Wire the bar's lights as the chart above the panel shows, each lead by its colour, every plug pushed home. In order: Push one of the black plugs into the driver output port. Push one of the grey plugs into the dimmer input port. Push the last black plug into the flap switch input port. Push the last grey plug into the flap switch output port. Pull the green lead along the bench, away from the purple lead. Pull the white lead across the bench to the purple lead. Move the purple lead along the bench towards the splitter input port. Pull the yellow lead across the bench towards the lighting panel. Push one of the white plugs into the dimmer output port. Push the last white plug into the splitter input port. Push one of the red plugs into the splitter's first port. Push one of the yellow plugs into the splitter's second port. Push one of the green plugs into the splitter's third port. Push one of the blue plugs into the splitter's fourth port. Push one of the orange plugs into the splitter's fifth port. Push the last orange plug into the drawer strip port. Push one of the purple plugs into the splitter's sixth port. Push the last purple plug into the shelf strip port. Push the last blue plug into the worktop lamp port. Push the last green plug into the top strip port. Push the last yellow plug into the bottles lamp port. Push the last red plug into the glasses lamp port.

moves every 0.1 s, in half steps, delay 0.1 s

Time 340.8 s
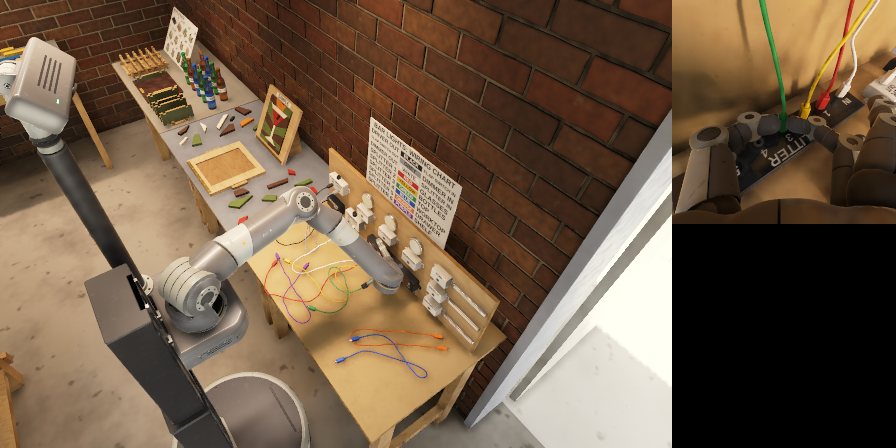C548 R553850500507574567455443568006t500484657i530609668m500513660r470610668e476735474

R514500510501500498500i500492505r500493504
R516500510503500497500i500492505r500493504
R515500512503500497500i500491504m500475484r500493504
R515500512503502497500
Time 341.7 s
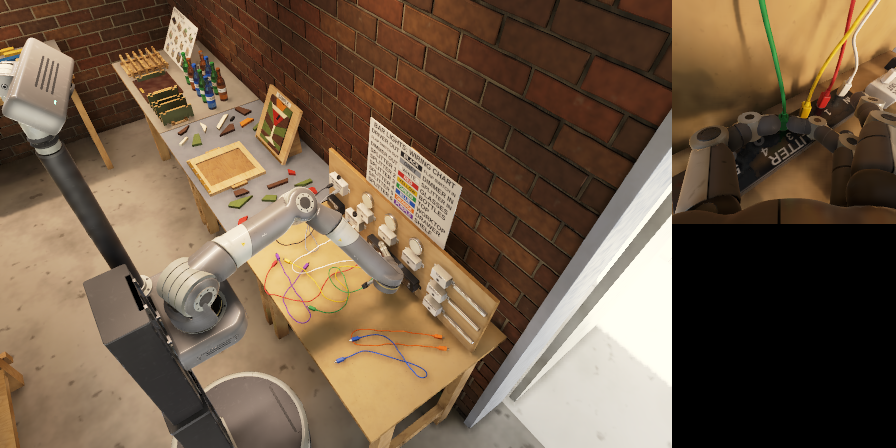C548 R553850500508573568453443567006t500484657i530594676m500513659r470596675e476735473

R515502512506500491500
R515504512506502491500
hold
R517500515499500502500
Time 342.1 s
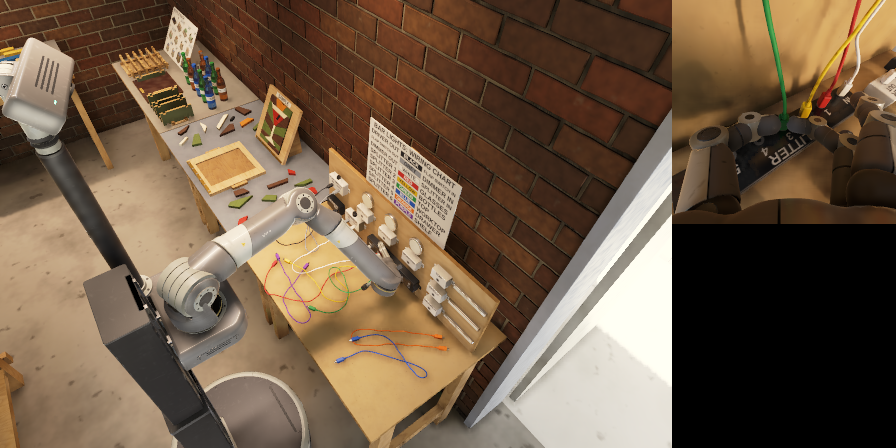C548 R553851500512570570451443566006t500484656i530594676m500514659r470596675e476736473

R517500515496500507500
hold
R517500515
hold
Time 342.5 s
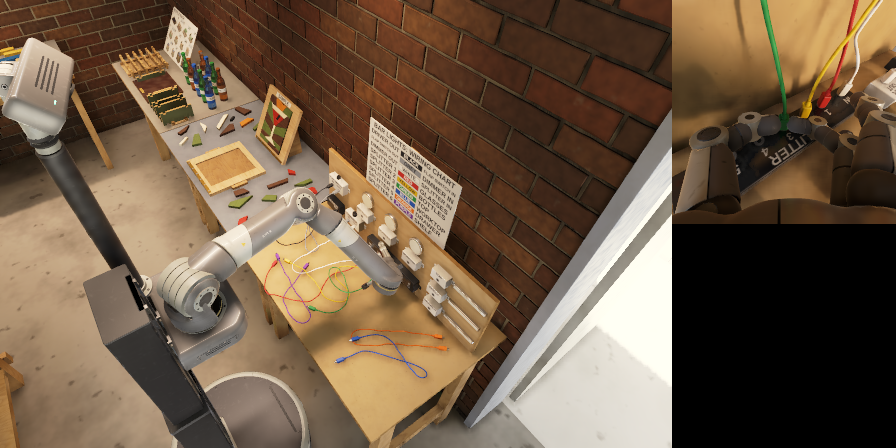C548 R553851500509572569452443567006t500484656i530594676m500514659r470596675e476736473

hold
R510500509t500508496m500486493
R503500505t500499500m500499500
R501500504t500498500m500501500
R499498502t500497500m500502500
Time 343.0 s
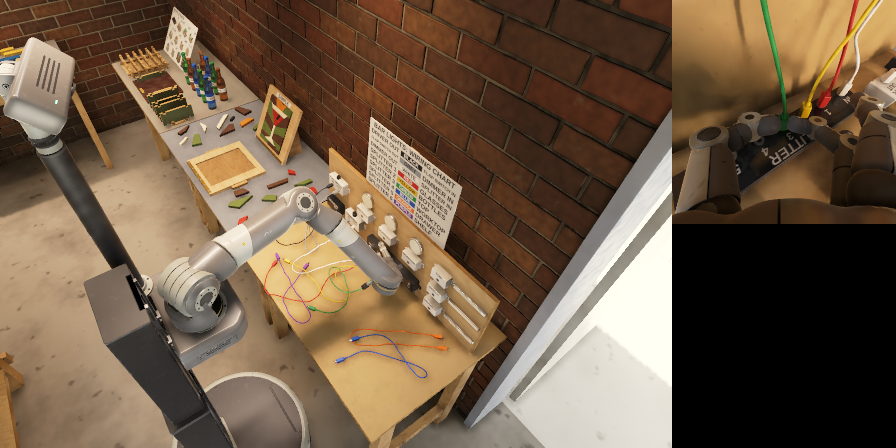C548 R553850500510572569452443567008t500483657i530594676m500515659r470596675e476735473

R491488487t500497500m500503500
R480474472t500493500i500509496m500507500r500508496e489476510
R472462458498508499500i500516491r500515492
R467458450496520499500t500496501i500517491r500517490
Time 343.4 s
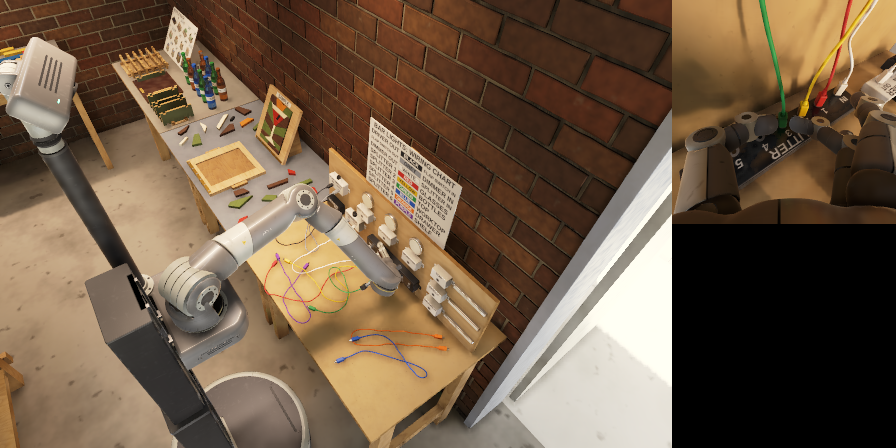C548 R551847496511572569453443567018t500478657i530599674m500520660r470600673e473729475

R471464451494536498500i500516490r500515490
R474472456492550498500i500513491r500512492
R476478459492554498500i500510492r500509494e423458542
R478480459490556497500i500507494r500507494e417466540
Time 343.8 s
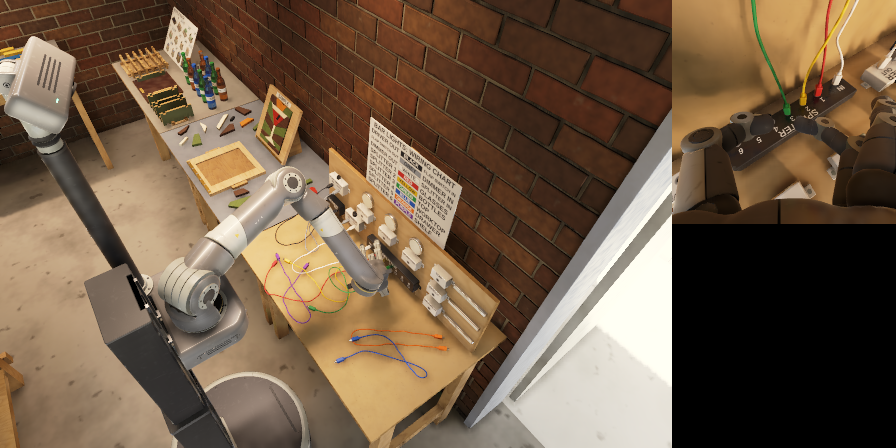C548 R545839485531574559475446581024t500475658i530619662m500522660r470619661e461718483

R480482460490556499500e416468536
R480486460490556499500i500502498r500502498e418472530
R480492460490558499500r500505496e421478525
R477498461489558501500e428482521
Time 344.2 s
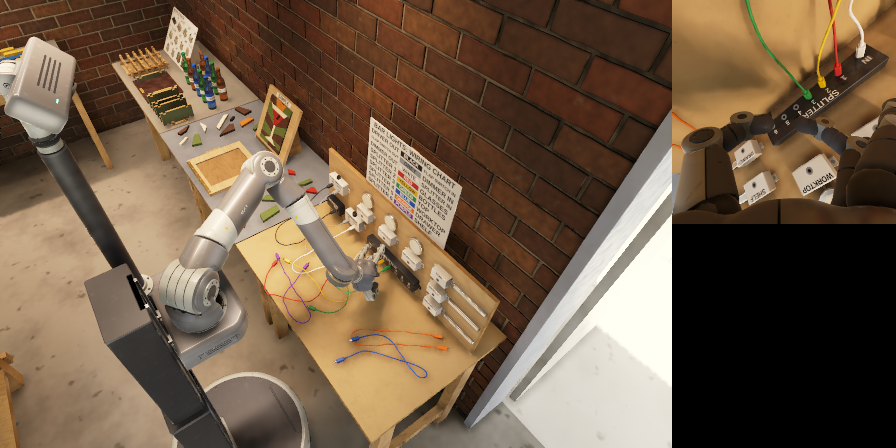C548 R541836476552578536511452587024t500475658i530624657m500523660r470621661e444711489

R477500461491556504500r500503497e441480513
R480502460491556504500e455478507
R481504460491558504500e476470498
R481504462491558504500
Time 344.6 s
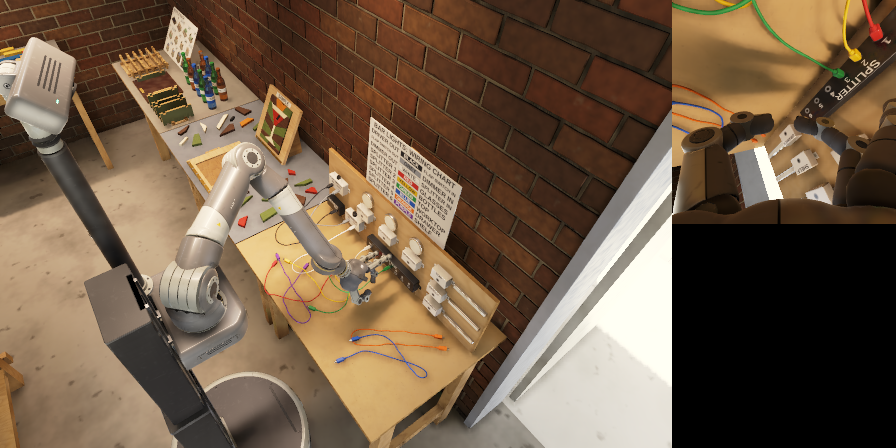C548 R536836466559580508547458577024t500475658i530624657m500523660r470624657e435706490

R481504460492558506500
R481502460492556508500
R484502459494556509500
R484502459494556509500
